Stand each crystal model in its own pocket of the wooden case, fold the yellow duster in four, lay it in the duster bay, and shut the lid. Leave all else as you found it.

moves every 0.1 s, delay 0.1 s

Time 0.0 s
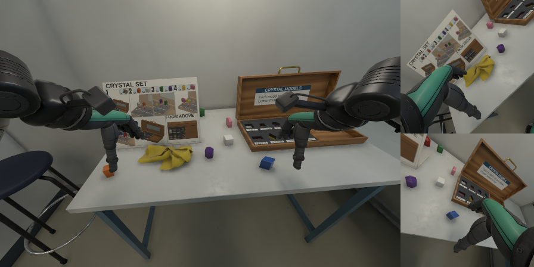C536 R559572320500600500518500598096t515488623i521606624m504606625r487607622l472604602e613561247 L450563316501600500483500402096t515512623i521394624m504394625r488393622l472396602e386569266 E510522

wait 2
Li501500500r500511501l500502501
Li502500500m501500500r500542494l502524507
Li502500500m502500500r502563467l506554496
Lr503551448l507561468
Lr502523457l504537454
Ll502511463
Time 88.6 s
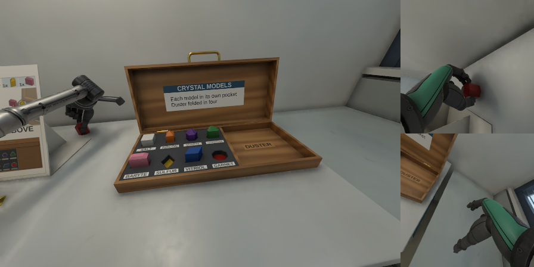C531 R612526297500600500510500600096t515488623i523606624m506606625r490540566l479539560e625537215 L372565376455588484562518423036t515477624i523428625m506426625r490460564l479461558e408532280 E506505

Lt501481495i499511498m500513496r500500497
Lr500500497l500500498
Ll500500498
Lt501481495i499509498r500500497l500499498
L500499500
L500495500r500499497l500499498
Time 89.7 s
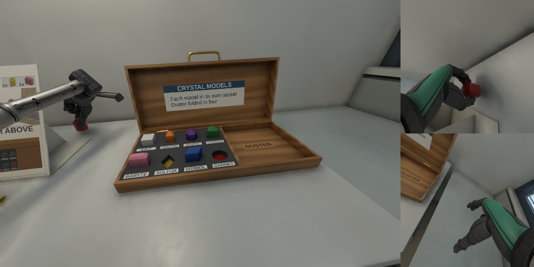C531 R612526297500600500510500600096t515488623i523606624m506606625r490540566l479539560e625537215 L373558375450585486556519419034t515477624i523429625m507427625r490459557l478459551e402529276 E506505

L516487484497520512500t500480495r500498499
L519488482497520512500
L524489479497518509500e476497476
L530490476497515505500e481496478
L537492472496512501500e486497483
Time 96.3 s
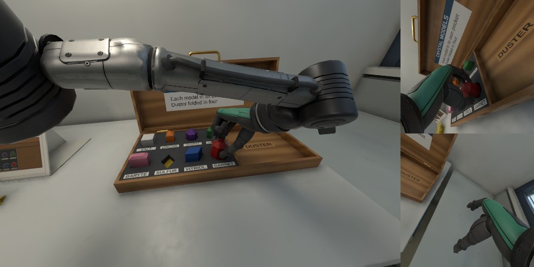C531 R612526297500600500510500600096t515488623i523606624m506606625r490540566l479539560e625537215 L511558322453588506519517403033t514476624i524429625m505427625r490457556l478458551e456506279 E506505

hold
hold
L500501499
Lt503481495
L500502499
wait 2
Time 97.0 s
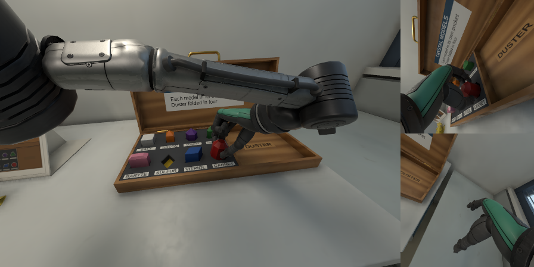C531 R612526297500600500510500600096t515488623i523606624m506606625r490540566l479539560e625537215 L511559322453588507519518403033t514476624i524429625m505427625r490457556l478458551e456506279 E506505

hold
hold
L500499500
hold
L501500500
L501501500
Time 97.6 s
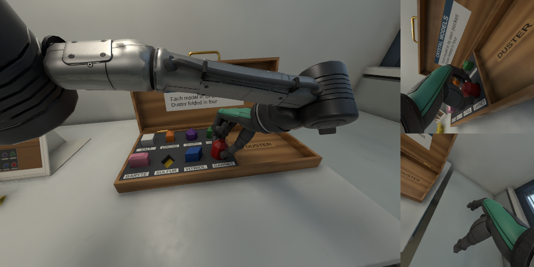C531 R612526297500600500510500600096t515488623i523606624m506606625r490540566l479539560e625537215 L511559322452588506519517403033t514476624i524429625m505427625r490457556l478458551e456506279 E506505

L501503500
L500505500t504482495i498511497
L499507499
L499499500
hold
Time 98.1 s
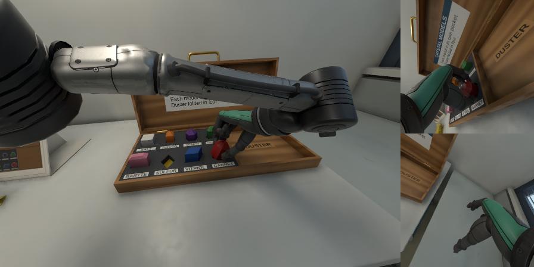C531 R612526297500600500510500600096t515488623i523606624m506606625r490540566l479539560e625537215 L512559323452588506519517403033t515476624i524428625m505428625r490457556l478458551e457507279 E506505

hold
Lt502481495m501508498
hold
hold
hold
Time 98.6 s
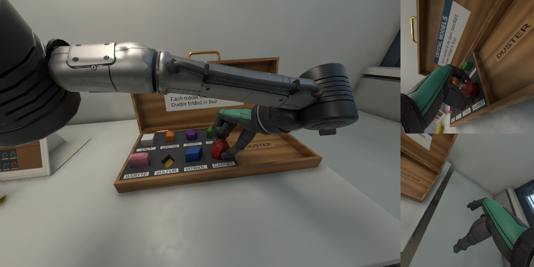C531 R612526297500600500510500600096t515488623i523606624m506606625r490540566l479539560e625537215 L512559323453588506519517403033t516476624i524429625m506429625r490457556l478458551e457506279 E506505

L500500499
L500501499
L500502500
Lt501481495
hold
L499502499
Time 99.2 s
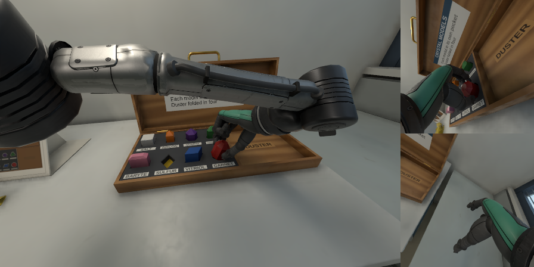C531 R612526297500600500510500600096t515488623i523606624m506606625r490540566l479539560e625537215 L512560323452588506519517403033t516476624i524429625m506429625r490457556l478458551e457507279 E506505

hold
hold
L500499500
hold
L499499500
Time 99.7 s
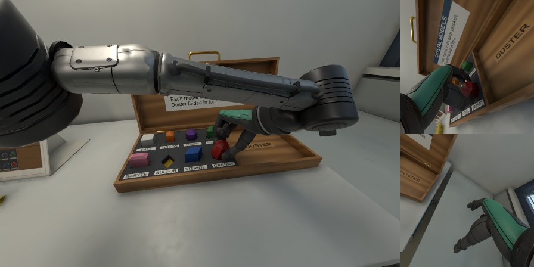C531 R612526297500600500510500600096t515488623i523606624m506606625r490540566l479539560e625537215 L512559323452588506519517403033t515476624i524429625m506429625r490457556l478458551e457507279 E506505

hold
L500500501
L500502501
L500504501
L500506501
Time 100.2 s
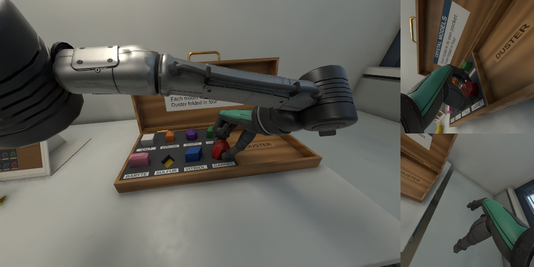C531 R612526297500600500510500600096t515488623i523606624m506606625r490540566l479539560e625537215 L512560323453588506519517403033t515476624i524429625m506429625r490457556l478458551e457507279 E506505

L499499500
hold
hold
hold
hold
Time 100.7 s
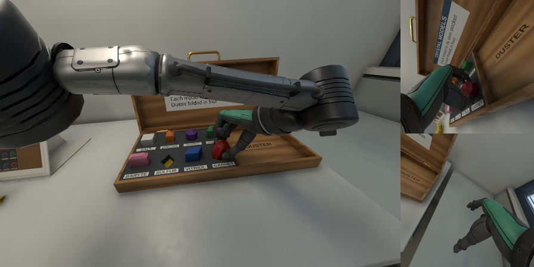C531 R612526297500600500510500600096t515488623i523606624m506606625r490540566l479539560e625537215 L512560323453588506519517403033t515476624i524429625m506429625r490457556l478458551e457507279 E506505

hold
L500500501
L500501501
L499502500
L499502500
L499502501
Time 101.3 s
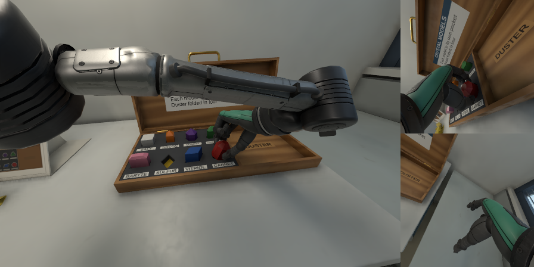C531 R612526297500600500510500600096t515488623i523606624m506606625r490540566l479539560e625537215 L512560323453588506519517403033t515476624i524429625m506429625r490457556l478458551e457507279 E506505

hold
L499503500
hold
L499503500
L499503499
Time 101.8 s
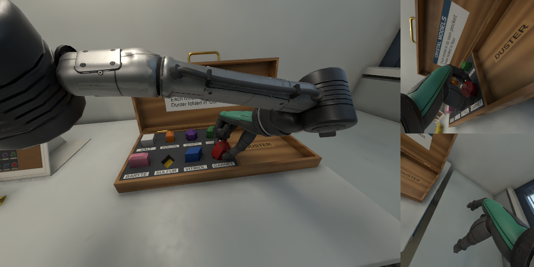C531 R612526297500600500510500600096t515488623i523606624m506606625r490540566l479539560e625537215 L512560323453588507519518403033t515476624i524429625m506429625r490457556l478458551e457508280 E506505

hold
L499502499t501482495i498512497
L500502500
hold
hold
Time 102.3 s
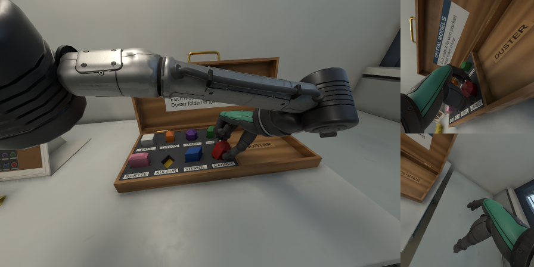C531 R612526297500600500510500600096t515488623i523606624m506606625r490540566l479539560e625537215 L513560323452588506519518403033t515476624i524429625m506429625r490457556l478458551e457508279 E506505

L499501499
L498500500
L499500500
L500501500
L500502500
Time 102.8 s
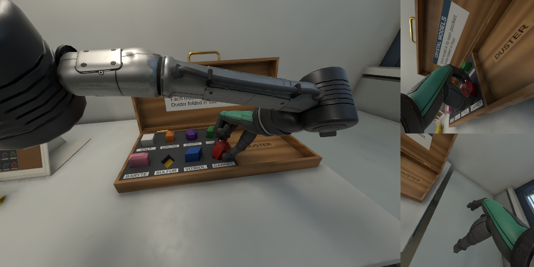C531 R612526297500600500510500600096t515488623i523606624m506606625r490540566l479539560e625537215 L512560323452588506519517403033t514476624i524429625m506429625r490457556l478458551e457508279 E506505

L500502500
L499503500
L499502500
L499500499
L499501499
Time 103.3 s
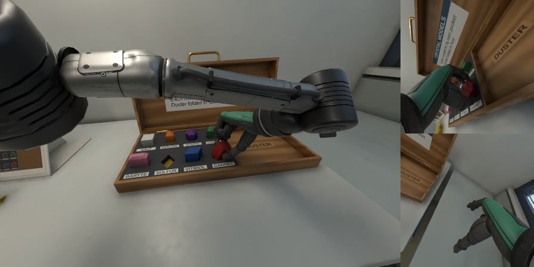C531 R612526297500600500510500600096t515488623i523606624m506606625r490540566l479539560e625537215 L513560323452588506519517403033t514476624i524429625m506429625r490457556l478458551e457508280 E506505

L499502499
L500502499t503481495
L500503499
hold
L498502499
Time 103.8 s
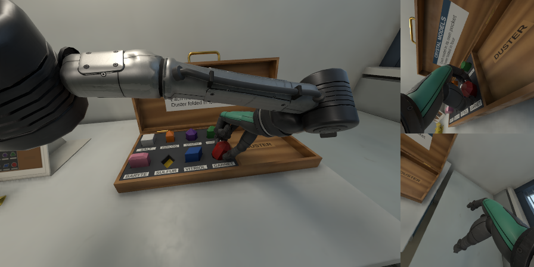C531 R612526297500600500510500600096t515488623i523606624m506606625r490540566l479539560e625537215 L513561323452588507519518403032t514476623i524429625m506429625r490457556l478458551e458508280 E506505

L498501499
hold
L500502500
hold
hold
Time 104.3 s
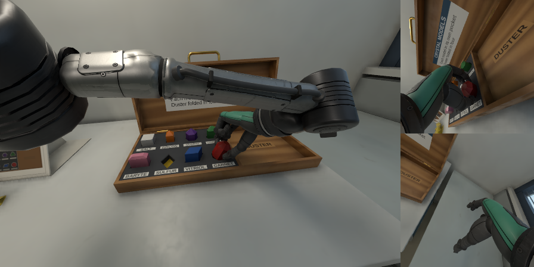C531 R612526297500600500510500600096t515488623i523606624m506606625r490540566l479539560e625537215 L513560323452588506519517403032t514476623i524429625m506429625r490457556l478458551e458508280 E506505

hold
L500502500500500501500
Lt504482496i497512497
hold
L499501500
L500500500
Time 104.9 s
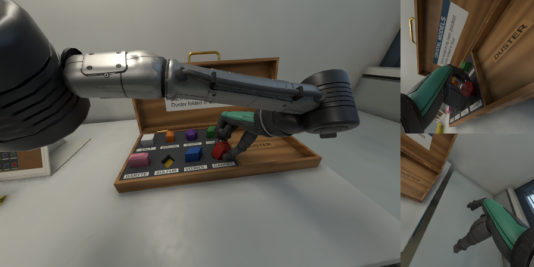C531 R612526297500600500510500600096t515488623i523606624m506606625r490540566l479539560e625537215 L513560323452587506519518403033t514477624i523429625m506429625r490457556l478458551e458508280 E506505

hold
L500499498
L500500498
L500501499
L501501500
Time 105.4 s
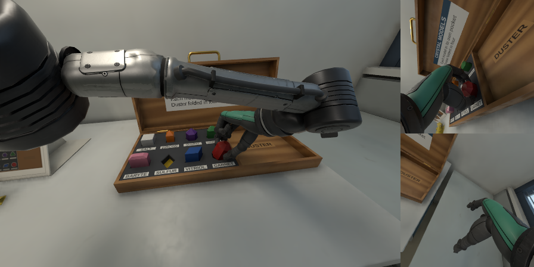C531 R612526297500600500510500600096t515488623i523606624m506606625r490540566l479539560e625537215 L513560323452587506519518403033t516477624i523429625m506429625r490457556l478458551e458508279 E506505

L501501499
L501502499t501481495m501507498
hold
L502501500
L501500499
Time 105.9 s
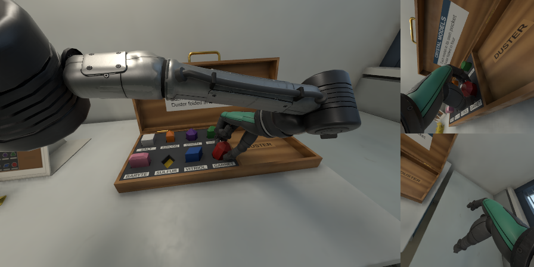C531 R612526297500600500510500600096t515488623i523606624m506606625r490540566l479539560e625537215 L513561323452587507519518404033t516477624i523429625m506429625r490457556l478458551e458508280 E506505

L499500499
hold
L500501499
L500502499
L500502500
hold
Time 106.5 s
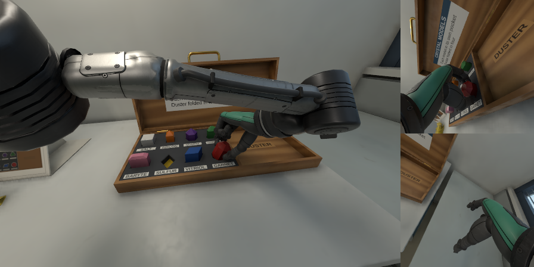C531 R612526297500600500510500600096t515488623i523606624m506606625r490540566l479539560e625537215 L513561323452587507519518404033t515476624i523429625m506429625r490457556l478458551e458508280 E506505

L499501500
L499500501
L500500502
L500499502t500481495i499511497
L500499502
L500501501
hold
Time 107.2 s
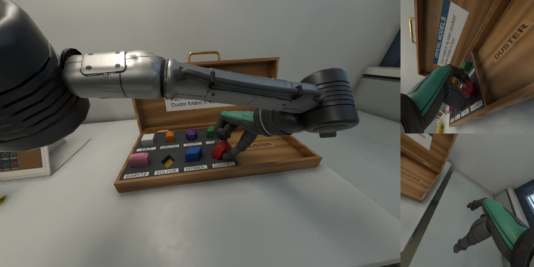C531 R612526297500600500510500600096t515488623i523606624m506606625r490540566l479539560e625537215 L513560323452587506519517403033t515477624i523429625m506429625r490457556l478458551e458508280 E506505

L500502500
L500503500
hold
L500503501
L501502501
L502501501
L502501501
L502500500
hold
L501500499
L500501499
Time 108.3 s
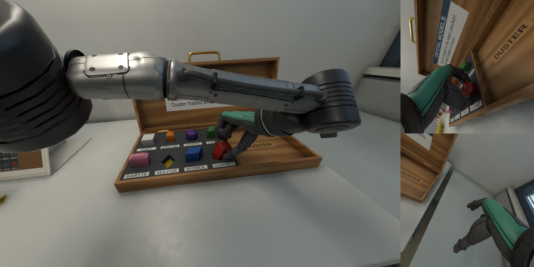C531 R612526297500600500510500600096t515488623i523606624m506606625r490540566l479539560e625537215 L513560323452587506520518404033t514477624i523429625m506429625r490457556l478458551e458508280 E506505

hold
L501502500
L502502500
L502501498
L501500499
L500501500
hold
L500502500
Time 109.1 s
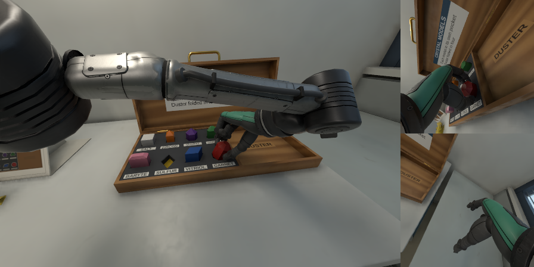C531 R612526297500600500510500600096t515488623i523606624m506606625r490540566l479539560e625537215 L513560323452587506520518404033t515476624i523428625m506428625r490457556l478458551e458508280 E506505

hold
L501502499
L501501498
L500501498
L500500498
L500499499
hold
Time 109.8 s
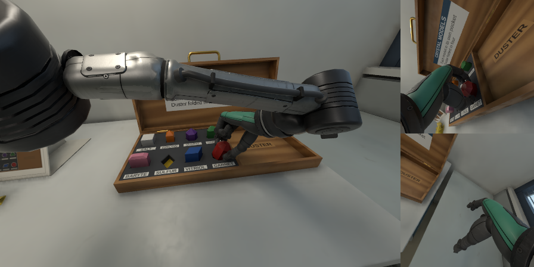C531 R612526297500600500510500600096t515488623i523606624m506606625r490540566l479539560e625537215 L513560322452587506519518404033t515476624i523428625m506428625r490457556l478458551e458508280 E506505

L500501499
L500501500
L500502500
hold
L499502499
hold
L498500500
hold
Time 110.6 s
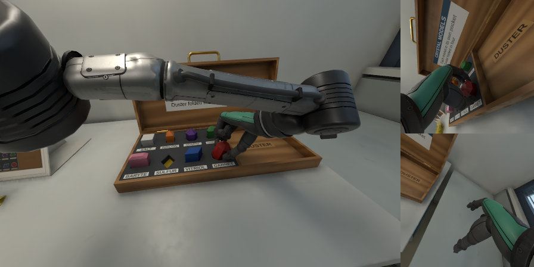C531 R612526297500600500510500600096t515488623i523606624m506606625r490540566l479539560e625537215 L512560322452587507519518404033t515476624i523428625m507428625r490457556l478458551e458508280 E506505

L498500500
L497499501
L497499502
L498499503
L499499501
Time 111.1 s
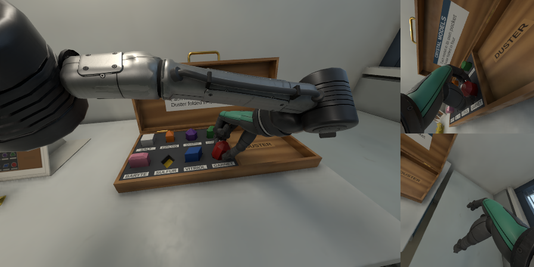C531 R612526297500600500510500600096t515488623i523606624m506606625r490540566l479539560e625537215 L512560323452587506519517403033t515477624i523429624m507429625r490457556l478458551e457508280 E506505

L499500500
L499501500
L499502500
hold
L499502501
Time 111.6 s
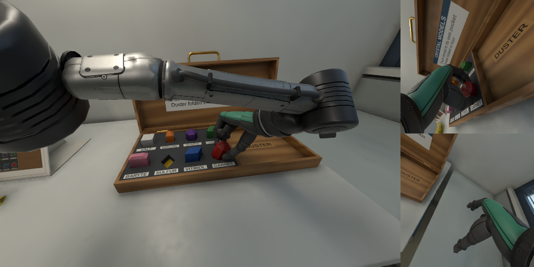C531 R612526297500600500510500600096t515488623i523606624m506606625r490540566l479539560e625537215 L512561323452587506519518403033t515477624i523429624m507429625r490457556l478458551e457509280 E506505

L499503501
hold
L499504500
L499503500
hold
L499502501500500500500
L500502500501499500500
Lt500481495i499510498m499507498
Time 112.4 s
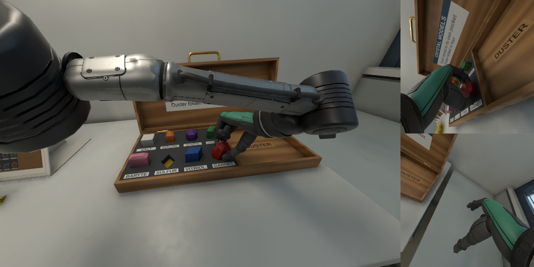C531 R612526297500600500510500600096t515488623i523606624m506606625r490540566l479539560e625537215 L512561323452587507520518404033t515477624i523429624m507429625r490457556l478458551e458509280 E506505

L499502501501500501500
hold
L499500503500500500500
L500500502
L500501501
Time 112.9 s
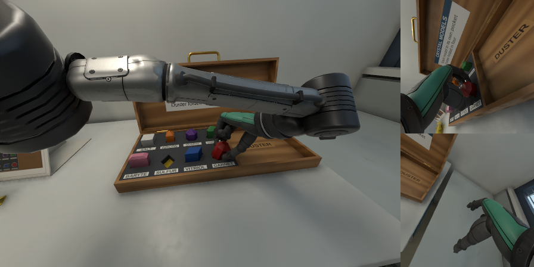C531 R612526297500600500510500600096t515488623i523606624m506606625r490540566l479539560e625537215 L512561323451587507520519404033t514477624i524430624m505429625r490457556l478458551e458509280 E506505

L500502500
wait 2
L500502501
L501501502
L501501503
L501500503t503480495m501507498
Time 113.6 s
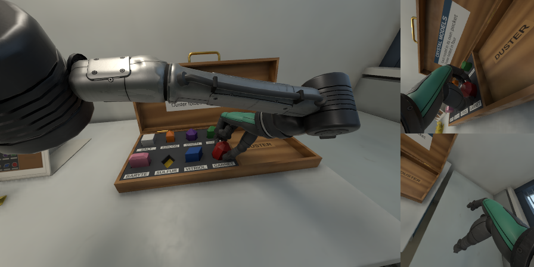C531 R612526297500600500510500600096t515488623i523606624m506606625r490540566l479539560e625537215 L513561323451587507521519404033t513477624i523430625m505429625r490457556l478458551e459509280 E506505

L502499502
L501500501
L501501500
L501501500
L501502500
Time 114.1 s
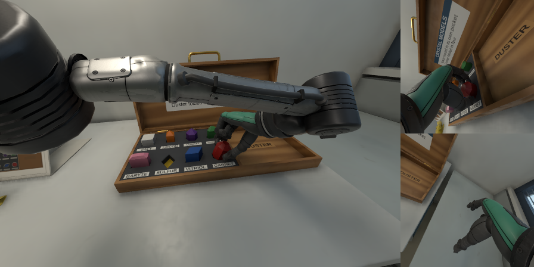C531 R612526297500600500510500600096t515488623i523606624m506606625r490540566l479539560e625537215 L513561323451587507521520404033t513477624i523429625m506429625r490457556l478458551e459509280 E506505

hold
hold
L502501500
hold
L500501499t504480495
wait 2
L501502500
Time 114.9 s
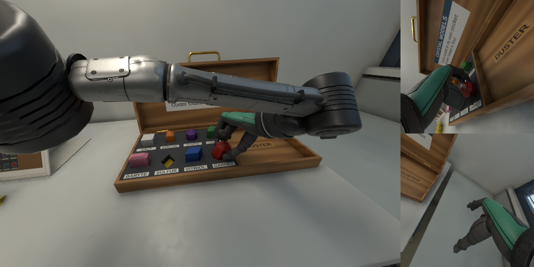C531 R612526297500600500510500600096t515488623i523606624m506606625r490540566l479539560e625537215 L513561323451587507521520404033t514476624i524429625m506429625r490457556l478458551e458509280 E506505

L502501500
L503500499
L501501500
hold
L500502500
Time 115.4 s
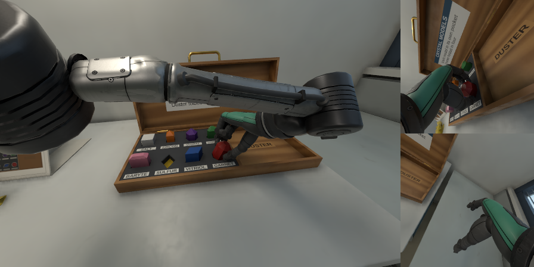C531 R612526297500600500510500600096t515488623i523606624m506606625r490540566l479539560e625537215 L513561323451587507521520404033t514476624i524429625m506429625r490457556l478458551e459509280 E506505

hold
L500503500
L501502500
L502501499
L501501499
L500501500
L500502500
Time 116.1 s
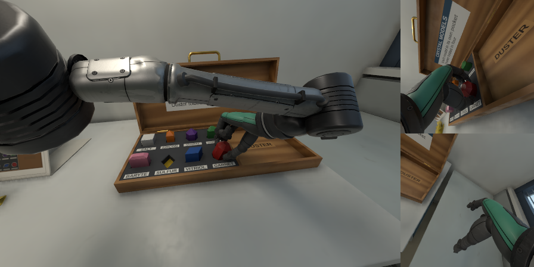C531 R612526297500600500510500600096t515488623i523606624m506606625r490540566l479539560e625537215 L513561323451587508521520404033t514476624i524429625m506429625r490457556l478458551e458509280 E506505

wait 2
L501501499
L501500498
L502500498t504482495m500509497
L502500498
L501499498
